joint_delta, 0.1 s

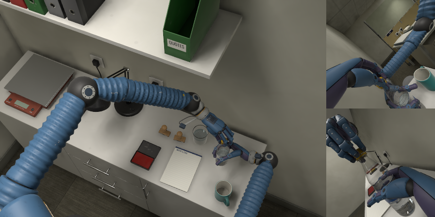R joints 37 24 -16 57 112 -100 -4, 727 -261 162, -71 69 -12, 70 72 -2, 32, tips 16 14 147, 23 66 141, 6 56 140, -10 69 137. L joints 105 0 -136 69 30 42 68, 757 -258 273, -6 -41 -91, 19 89 -41, 19, tips 14 -33 144, 23 -62 142, 6 -72 144, -12 -62 137. Torso joints 466. Camera 15 -432 1741, 46 28 -84, 45 -89 -5

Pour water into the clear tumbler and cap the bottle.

R502499499498500495495485t500526499i498478494m500493498r500498500 L499499500497498504497485t488475494i499508497m500520492r502504499
